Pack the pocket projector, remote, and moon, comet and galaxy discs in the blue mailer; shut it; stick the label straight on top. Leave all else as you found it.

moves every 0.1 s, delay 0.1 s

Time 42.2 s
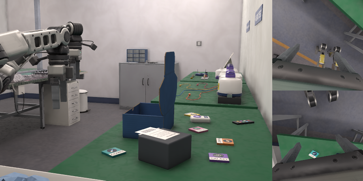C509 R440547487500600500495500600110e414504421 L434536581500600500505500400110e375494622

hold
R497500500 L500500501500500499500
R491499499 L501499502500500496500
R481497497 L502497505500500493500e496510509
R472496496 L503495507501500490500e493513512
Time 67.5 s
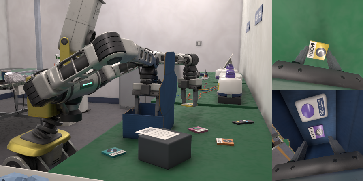C509 R511565528494598480596500472067e481500476 L564569602501600500567499425055e509514650

R489464479503505497500 L452477500500492501500
R484480466505509496500 L452477497500492501500e480496517
R480494459507511495500 L453478494500492501500
R479505456508511495500 L455482484501492501500
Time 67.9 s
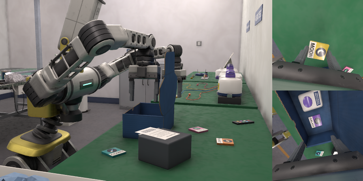C509 R507550519497599485594498465082e471494466 L544558602501600499574499433055e500513659

R479512457508511495500 L459485474501491501500
R480517458508511495500 L467489463500491501500
R480520459508512496500 L474494455499491501500e511474474
R480522459508512496500 L481499450499492500500e514471466
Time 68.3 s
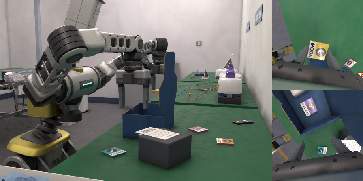C509 R499554501504600497587495450082e454500444 L528552592500600500582500443055e499508657

R480522459508511496500 L486501449500492500500e515472460
R481522460508511496500 L488502448500493501500e516476456
R482523461507511497500 L489502448499493500500e514480454
R484526466506509497500 L489502448499493500500e511482453
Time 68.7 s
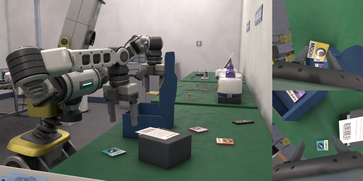C509 R490563484510599508577497436082e433515429 L521552571500600501588501453055e505496641

R487528474505507497500 L489502448499493500500
R492524485503504498500 L489502448499493500500
R497517494 L489501449499493500500
R500509499 L490501452499493500500e500491452
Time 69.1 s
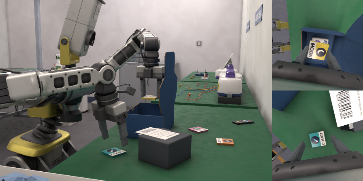C509 R485574473515598515569500428082e416528425 L516553548500600500593500463055e509490620

L490502456500494500500
L492501467500495500500
L495501479499497500500
L498500491
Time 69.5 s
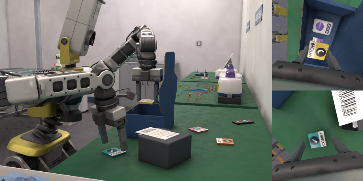C509 R485577472515598514569500428082e416528425 L512553530500600501596500471055e509487601

hold
hold
hold
R499506501 L501507500
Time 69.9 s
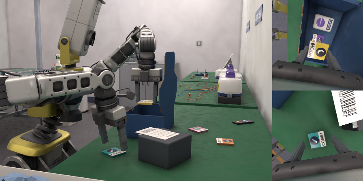C509 R485577472515598514569500428082e416528425 L511553528500600500596500472055e509488599

R498511502500501500500 L501517500
R498513501 L500533499
R499512500 L500544499500501500500
R500508500 L500547500e509514490
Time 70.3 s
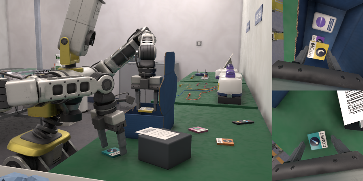C509 R484581473516598514569500427082e416529425 L512563527500600500596500472055e511490598

R500503500500500500470 L500543500
L500530500
L500517500
L500507500
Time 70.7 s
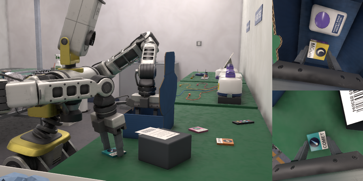C509 R484582473516598514569500427055e415530425 L512579527500600500596500471055e515496594

L500502500500500500512
R500500500500500500496
hold
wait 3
R500494500 L500495500
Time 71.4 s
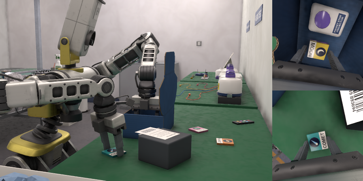C509 R484582473516598514569500427055e415530425 L512580527500600500596500471067e515496594

R500486500 L500488500
R500474500 L500476500
R500464500 L500466500
R500456500e503484502 L500459500
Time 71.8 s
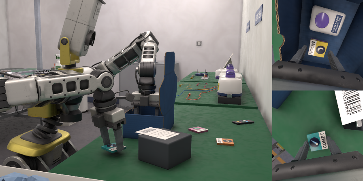C509 R484576473516598514569500427055e416529425 L512575527500600500596500471067e514495595

R500452500 L500456500
R500454500 L500457500e488485505
R500459500 L500462500
R500470500 L500472500
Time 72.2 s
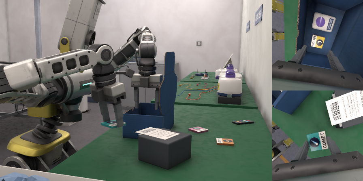C509 R484557473516598514569499427055e417522426 L512556527500600499596500471067e510489599

R500481501 L500483501
R500492500 L500492500
hold
R501500500
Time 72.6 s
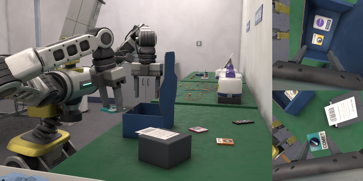C509 R484548473515598514569500427055e419519427 L512548528500600500596500471067e508486600

hold
B500500499
B500500491
B500500477
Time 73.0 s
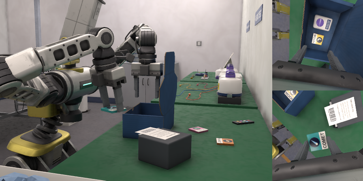C509 R484548473516598514569500427055e419518427 L512548527500600500596500471067e508486599

R499500499 B500500460
L499500499 B500500446
B500500436
R499500500 B500500431
